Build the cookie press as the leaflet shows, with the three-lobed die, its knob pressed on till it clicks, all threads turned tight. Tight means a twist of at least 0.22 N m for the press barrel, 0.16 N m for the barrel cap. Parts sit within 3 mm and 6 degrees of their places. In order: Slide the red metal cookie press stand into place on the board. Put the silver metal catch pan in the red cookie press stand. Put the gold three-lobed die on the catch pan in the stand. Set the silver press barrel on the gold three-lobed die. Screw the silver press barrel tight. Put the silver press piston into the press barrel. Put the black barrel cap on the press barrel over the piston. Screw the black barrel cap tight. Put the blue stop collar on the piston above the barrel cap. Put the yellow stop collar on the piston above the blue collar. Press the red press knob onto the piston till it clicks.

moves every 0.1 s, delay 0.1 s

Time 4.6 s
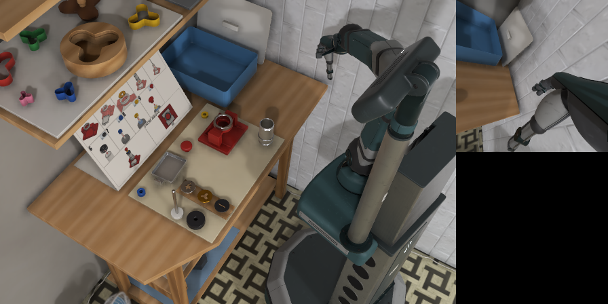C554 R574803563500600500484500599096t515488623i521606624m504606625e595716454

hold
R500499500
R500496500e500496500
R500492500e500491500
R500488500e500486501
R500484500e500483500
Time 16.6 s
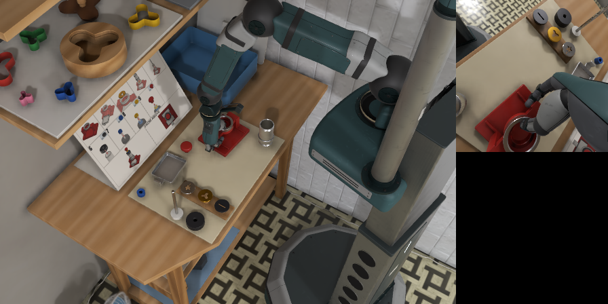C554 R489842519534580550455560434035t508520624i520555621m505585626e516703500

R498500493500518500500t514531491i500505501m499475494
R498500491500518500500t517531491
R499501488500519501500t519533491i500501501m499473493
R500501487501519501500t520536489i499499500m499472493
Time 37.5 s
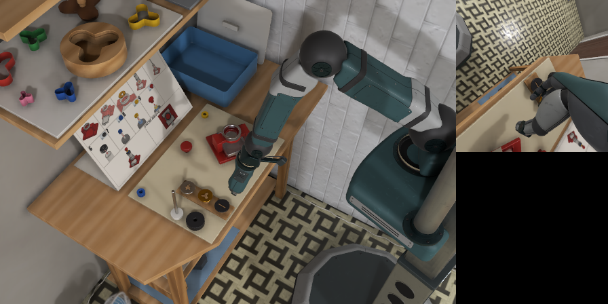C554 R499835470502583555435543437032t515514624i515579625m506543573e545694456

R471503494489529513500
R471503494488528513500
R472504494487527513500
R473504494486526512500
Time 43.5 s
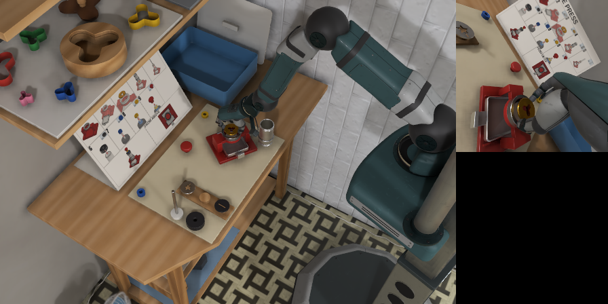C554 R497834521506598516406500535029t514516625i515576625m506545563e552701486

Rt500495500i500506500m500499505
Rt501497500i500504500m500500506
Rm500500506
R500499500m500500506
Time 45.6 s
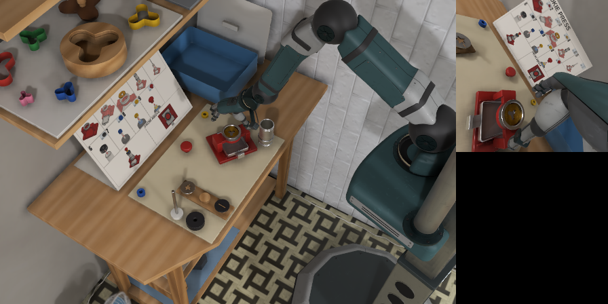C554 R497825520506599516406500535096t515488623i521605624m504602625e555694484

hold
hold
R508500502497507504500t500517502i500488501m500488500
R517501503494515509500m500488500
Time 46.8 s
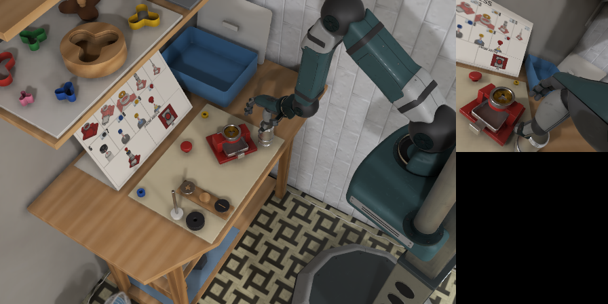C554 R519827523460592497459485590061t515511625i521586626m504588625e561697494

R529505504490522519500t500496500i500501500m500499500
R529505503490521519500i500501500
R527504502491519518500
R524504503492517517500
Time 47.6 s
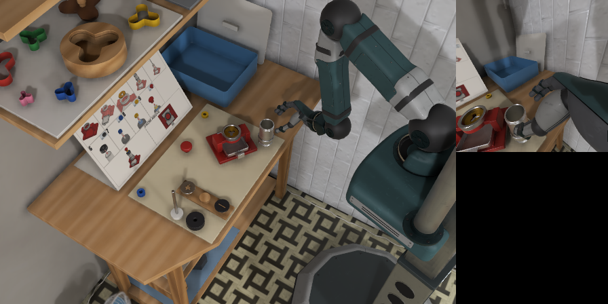C554 R537829525424564508510500599064t515507625i521586626m504587625e564711506

R501500500
hold
R500500500500500500500
hold
R494504500500499500500
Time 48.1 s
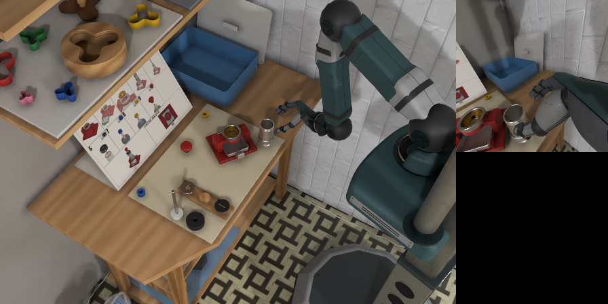C554 R537829525424564508510500600064t515507625i521586626m504587625e564712506

R484512501500497500500
R478516501500496500500
R480516501500496500500
R487511501
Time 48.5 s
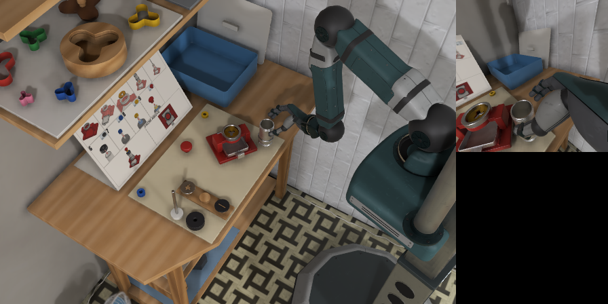C554 R528836525423564504505500600064t515507625i521586626m504587625e560717505

R495505500
hold
hold
Rt500504500i500496500m500495500
hold
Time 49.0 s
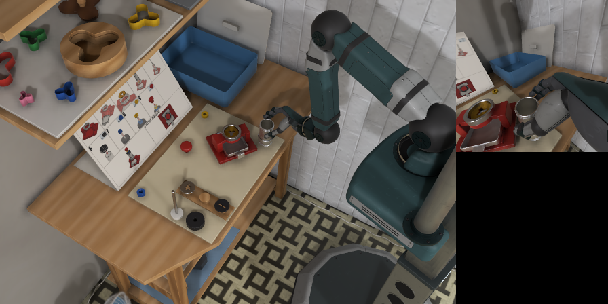C554 R528836525423564503504500600061t515509625i521585626m504584626e559718504

Ri500496500m500495500
Rt500503500i500495500m500495500
Rt500503500m500495500
Rt500504500i500495500m500495500
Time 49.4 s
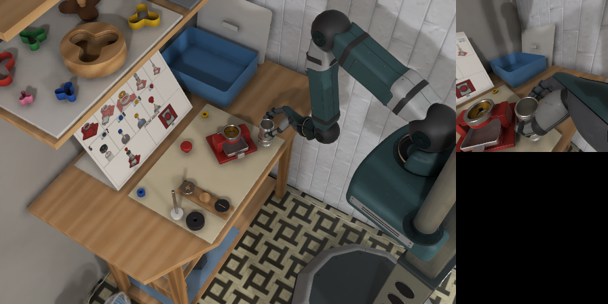C554 R528836525423564503504500600051t515513625i521579626m504578626e559718504

Ri500495500m500495500
Rt500504500i500494500m500495500
Rt500504500i500494500m500495500
Rt500500499i500494500m500499500
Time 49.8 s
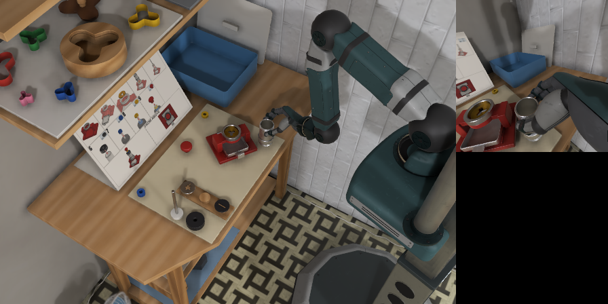C554 R528836525423564503504500600044t515515625i521573626m504574626e559718504

Rt500503499i500498499m500499499
Rt500510499i500495499m500497499
Rt501517498i500492498m500495499
Rt501517498i500491498m500495499
Rt501517497i500489498m500493498
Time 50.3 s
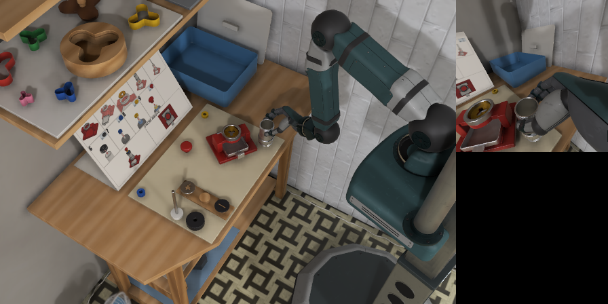C554 R528836525423564503504500600041t515517624i521573625m504573625e559718504

hold
hold
R499483500
R497465500500499500500
R491454499500498500500
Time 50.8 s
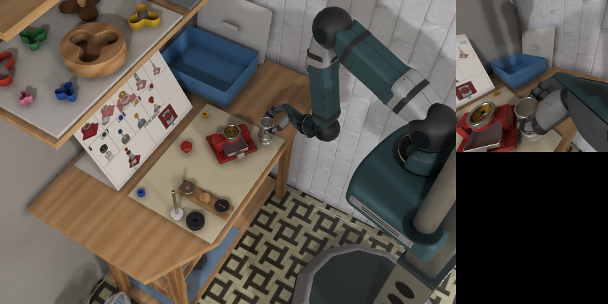C554 R527827525423564503504500600041t515517624i521572625m504573625e561710503

R484452498500497500500
R469463497500494500500
R456477496500492500500
R452490495500492500500
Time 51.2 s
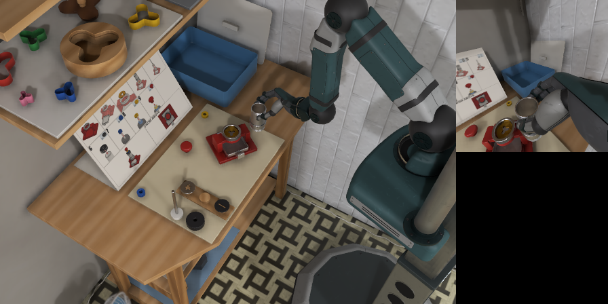C554 R515813524423564497496500600041t515517624i521572625m504573625e562694493

R456498495500493500500
R466503496500495500500
R476505496500496500500
R487503498
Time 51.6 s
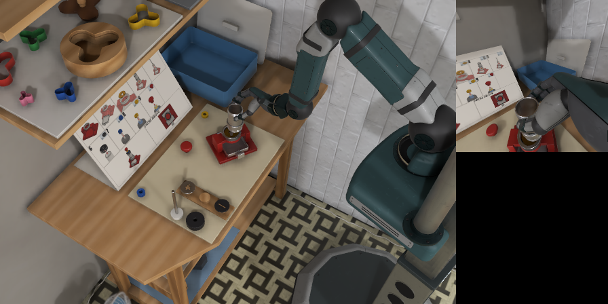C554 R499814522424564491488500599041t515517624i521572625m504573625e558696489

R496501499
hold
hold
hold
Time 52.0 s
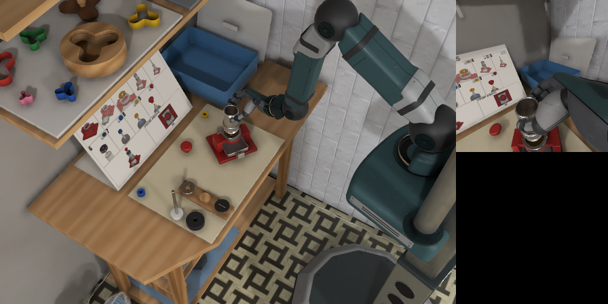C554 R498814522424564490487500599041t515517624i521572625m504573625e557696488

R501502499t502517497
R501504499
R501505499
R501506500
R501505500
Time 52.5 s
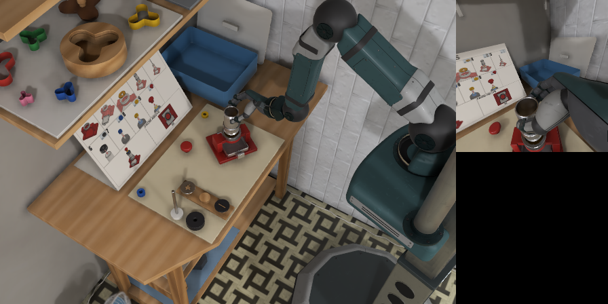C554 R498816521424564490487500599041t515517624i521573625m504573625e556698489

R500505500
R500506500
R500505500
hold
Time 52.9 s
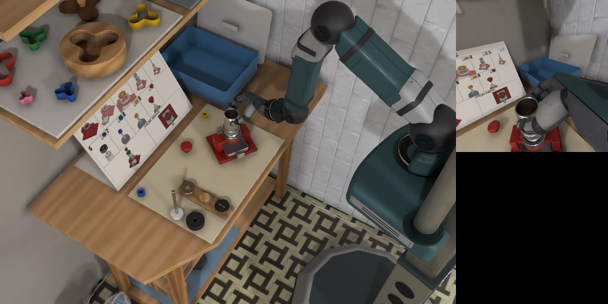C554 R498819521424564490487500599041t516517624i522572625m504573625e555700490

hold
R500500500500500500500
hold
hold
hold
R500500500
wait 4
Rt501509499i499494499m500496499
Rt500501500i500499500m500499500
Rt500498500i500502500m500502500
Rt500496500i500504500m500504500
Rt500496500i500504500m500505500
Ri500503500
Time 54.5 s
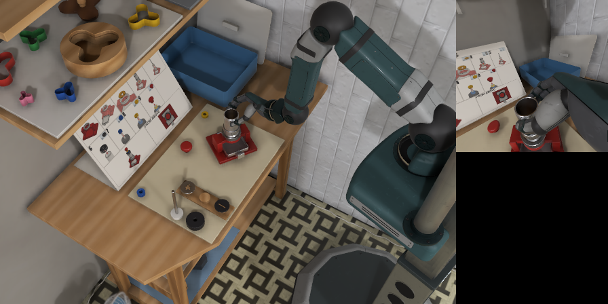C554 R498819521424564490487500599047t516514624i521576626m504576625e555700490

Rt499500500i500504500m500503500
hold
R500500500504497497500t500492500i500511500m500511500
R499500499511491492500t500490500i500511500m500512500
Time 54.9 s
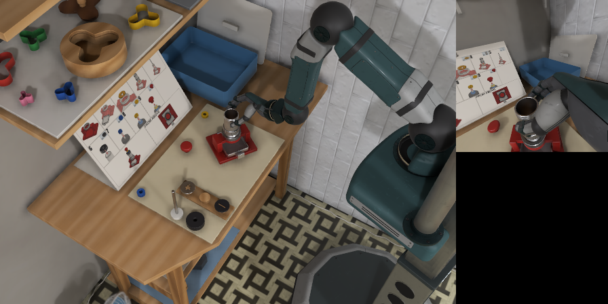C554 R498819521427567491483496599061t515509625i522584626m504584625e555700490

R497499498520484485500
R496498497529477478500t500496500
R495497496532472472500
R494498496528469466500
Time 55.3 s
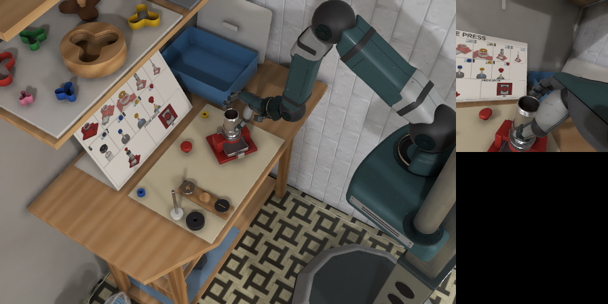C554 R498819521452588500450472582073t515503625i522590626m504591625e556696487

R493499497524467463500
R494500496522465464500
R495501496520462465500
R496501495519460466500
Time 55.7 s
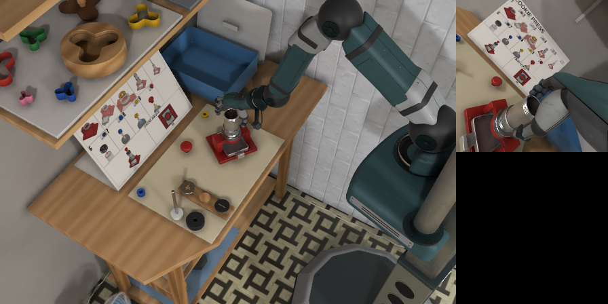C554 R497820520503597524404496528073t515502625i522590626m504591625e558690482

R497502495517458468500
R499503495515456470500
R500503496512455472500
R501503497510453473500
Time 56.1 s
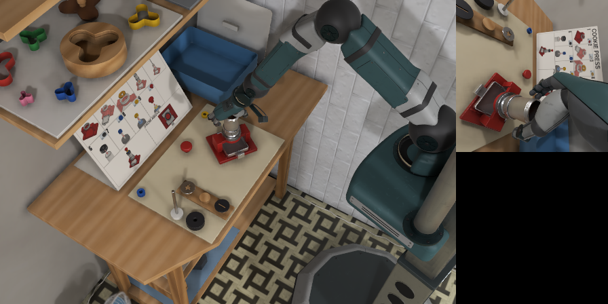C554 R497820519518583552414539466073t515502625i522590626m504591625e555691480

R502502497508451475500
R503502498505451476500
R504501500502450477500
R504501502499449479500
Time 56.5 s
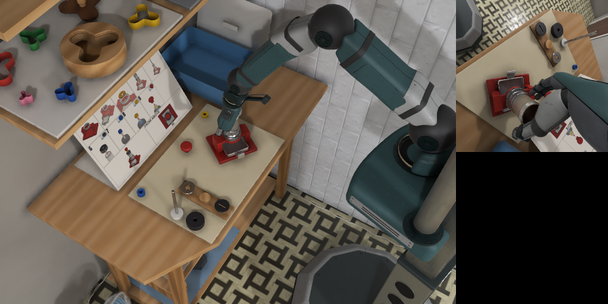C554 R498821519503576565467562429073t515502625i522590626m504591625e552695479

R505501502498449483500
R505500503498448488500
R505499504498449493500
R504500504499453497500
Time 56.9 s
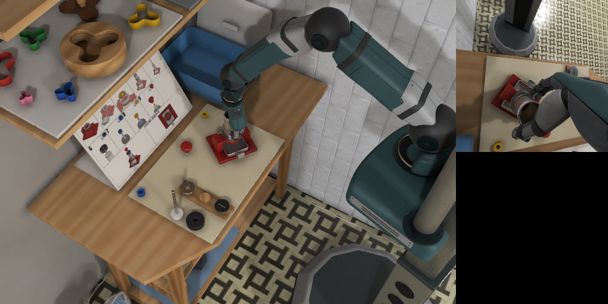C554 R499821520471579553538561430073t515502625i522590626m504591625e552697481

R503500503500465499500t500504500i500496500m500495500
R501500501500483500500
Rt500504500m500495500
R500500500t500504500i500496500m500495500
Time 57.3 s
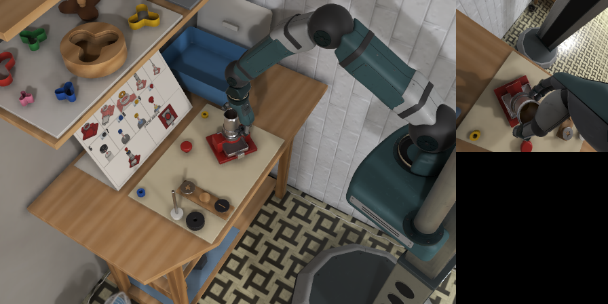C554 R499821520456580541559560446066t515506625i521587626m504586625e553696481

Rt500504500i500496500m500495500
Rt500499500i500496500m500495500
Ri500496500m500495500
Ri500495500m500495500
Rm501500500
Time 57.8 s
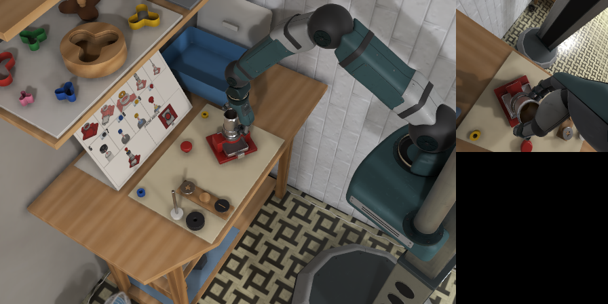C554 R499821520456580541558560445060t515505625i521580626m504580626e553696482

Ri500499500m500501500
Rt500506500i500497499m500498499
Rt500507500i499496499m500497499
R499500500500508500500t500507500
R498500498500525500500t500507500i500495500m500495500
R496500497500541500500t501508500i500494500
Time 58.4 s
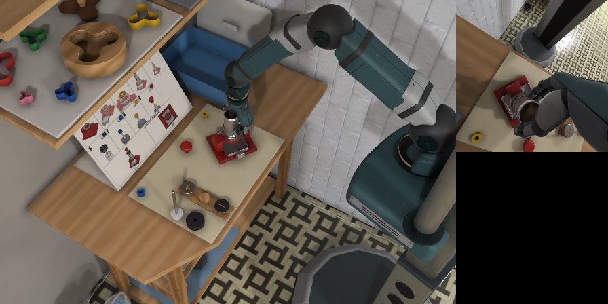C554 R499821520468580551543560432058t515508625i521579625m504581625e552696481

R494500497500551500500t501509500i500493500m500494500
R493500498501556501500t501511500m500493499
R492501500501558501500t501512499i499492499
R493501501500557501500t501513499m500492498
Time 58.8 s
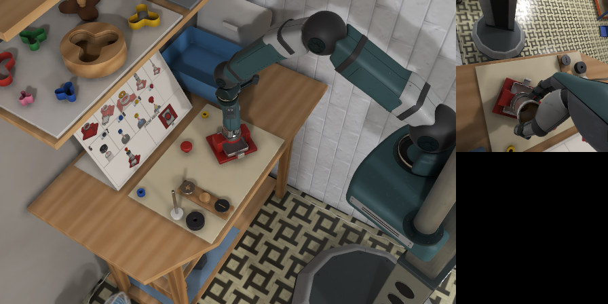C554 R498821519517580558479560423057t515508625i521579625m504581626e549701481

R493501503500558501500
R494500505500558501500t501515499i500491499
R495500506500558500500
R497500507500558500500
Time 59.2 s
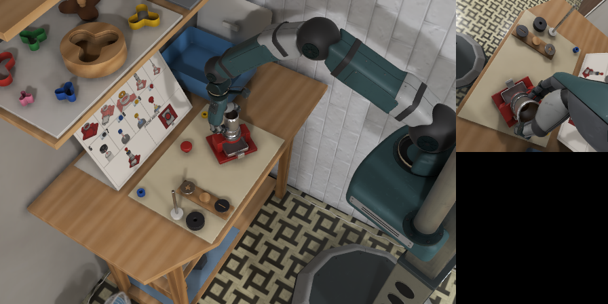C554 R496821519555580525427560467056t515508624i521578625m504581625e548707484

R498501508500558500500
R500500508500558500500
R502500508500558500500
R503501507500558500500
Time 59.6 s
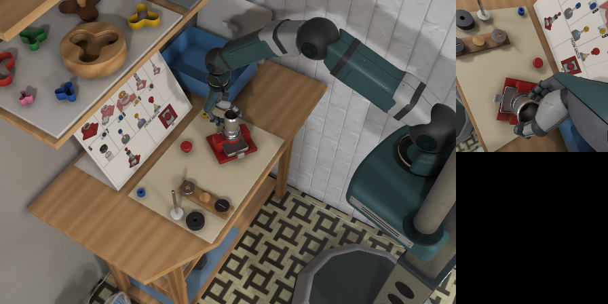C554 R496821521554580474428560535056t515508624i522578625m504580625e549709488

R505500507500558500500
R506500506499558500500
R507501504499557499500
R508501503499557499500
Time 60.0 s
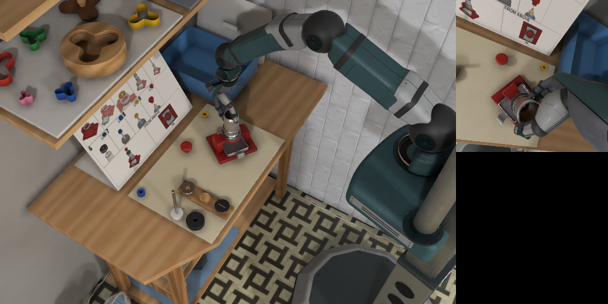C554 R496821522515580442480560578056t515508624i522578625m504580625e553706490

R508501501499558500500
R508500499499558500500
R508500498499558499500
R507501496499558499500
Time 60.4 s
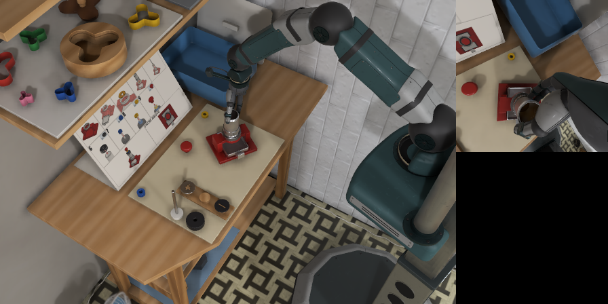C554 R498821522464580452546560565056t516508624i522578625m504580625e556700489

R506500495499557499500
R505500494499557500500
R503500493500558500500
R502500493500556500500
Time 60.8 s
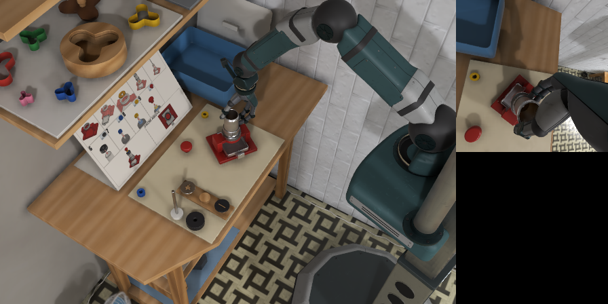C554 R499821521440580495580560506056t516508624i522578625m504580625e556696486

R500500494500549500500
R499500495500536500500
R499500498500518500500
hold
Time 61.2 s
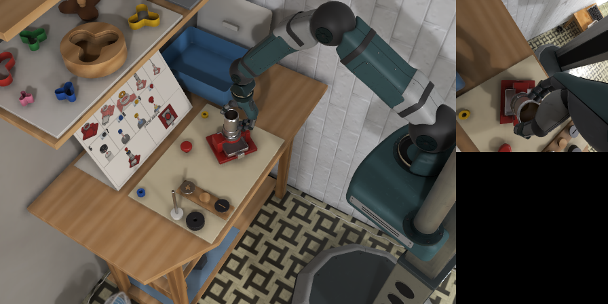C554 R499822521444580520575560472056t516508624i522578625m504580625e554696483

hold
R500500500501500501500t500512499i499492499m500494499
Rt500505500i500497500m500498500
Rt500499500i500501500m500501500
Rt500497500i500503500m500503500
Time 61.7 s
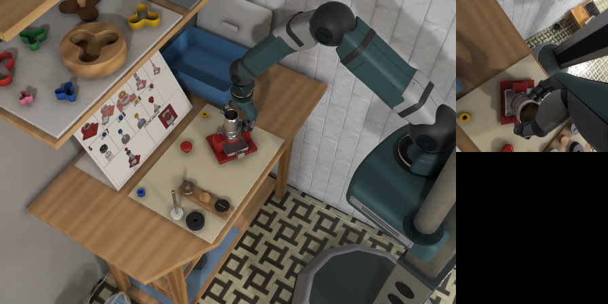C554 R499821521444580521575560472060t516506624i522581625m504582625e554695483

Rt500496500i500505500m500505500
hold
Rt500499500i500502500
Rt500502500i500504500m500503500
R500500500500498500500t500498500i500507500m500506500
R500500502500484500500t500498500
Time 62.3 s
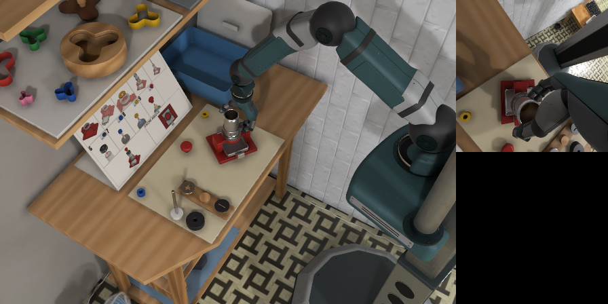C554 R499822521443580521575560473066t515505624i522585626m504586625e554695483

R500500505500466500500i499504500
R500500506500453500500
R499500507500446500500
R497500506500443500500
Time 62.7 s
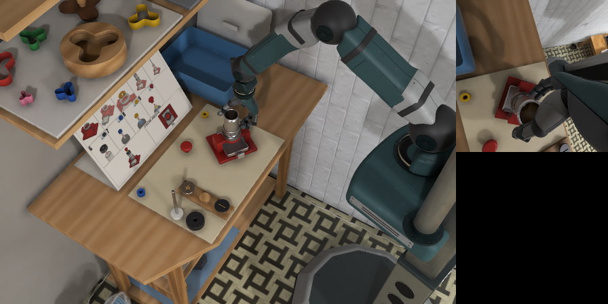C554 R498821522443580482576560524073t515503624i521591626m504591625e556696486

R496500505500442500500
R494500504500442500500
R493500503500442500500
R494500501500442500500
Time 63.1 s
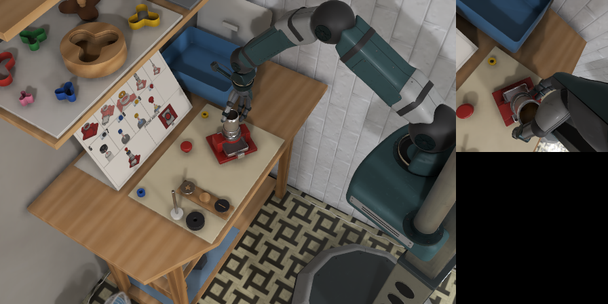C554 R497822522471580447539560570073t515503624i521591626m504591625e555701490

R494500500500442501500
R493500498500443501500
R494500496500443500500
R495500495500442500500
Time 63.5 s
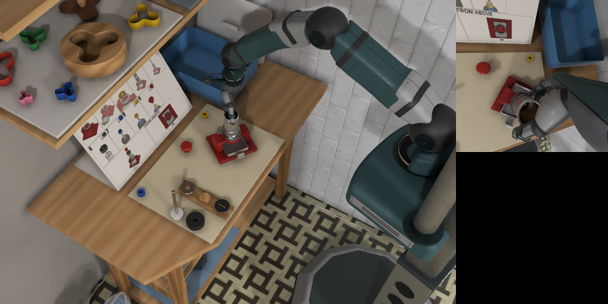C554 R496822521528580447463560571073t515503624i521591626m504591625e552707490

R496500495500442500500
R497500494500442500500
R499500493500442500500
R500500493500442500500
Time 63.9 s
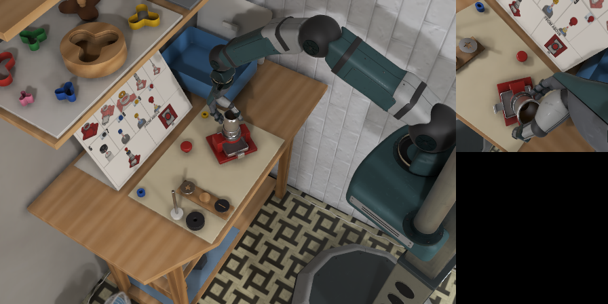C554 R496822520559580487422560517073t515503624i521591626m504591625e549709487

R502500494500443500500
R503500494500443500500
R504499494500442500500
R505499495500442500500
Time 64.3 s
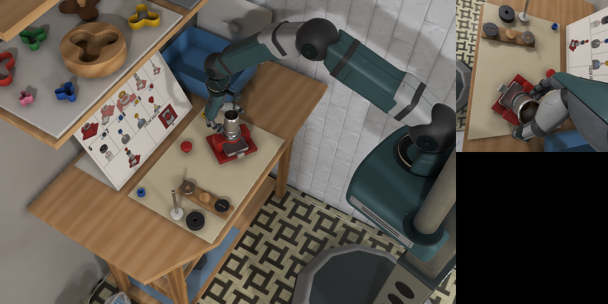C554 R497822519547580537437560451073t515503624i521591626m504591625e548706483

R506500497500443500500
R507500499500443500500
R507500500500442500500
R507500501500442500500
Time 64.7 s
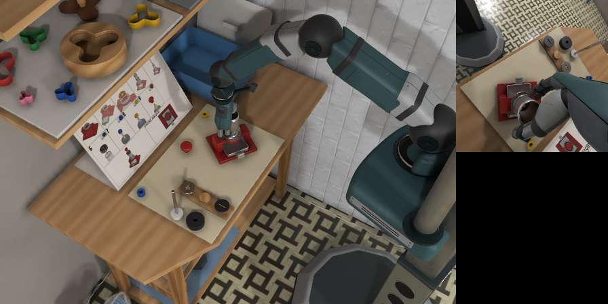C554 R498822520509580560487560421073t515503624i521591626m504591625e550700481

R507500502500443499500
R505500503500448499500
R504500504500456500500t500505500i500496500m500495500
R503500503500473500500
